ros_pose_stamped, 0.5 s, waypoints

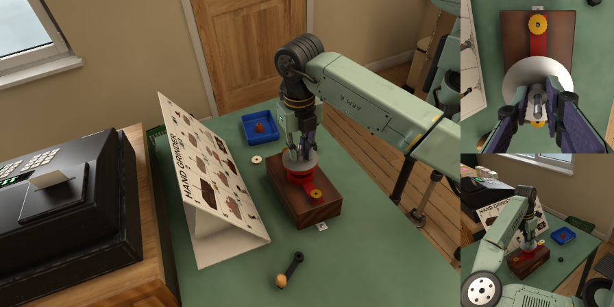R 609 -134 164, 0 0 -100, -98 19 0, 21. Base. Camera 915 273 672, -23 -69 -69, -87 46 -17
pose: {position: {x: 0.6093, y: -0.1335, z: 0.1639}, orientation: {x: -0.635, y: 0.772, z: -0.001, w: 0.001}}
gripper: {position: 0.0206}
base: {forward: 0.0000, left: 0.0000, turn_left: 0.000}

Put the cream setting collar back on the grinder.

pose: {position: {x: 0.6093, y: -0.1335, z: 0.1819}, orientation: {x: -0.633, y: 0.774, z: -0.001, w: 0.001}}
gripper: {position: 0.0500}
base: {forward: -0.0001, left: -0.0003, turn_left: 0.000}
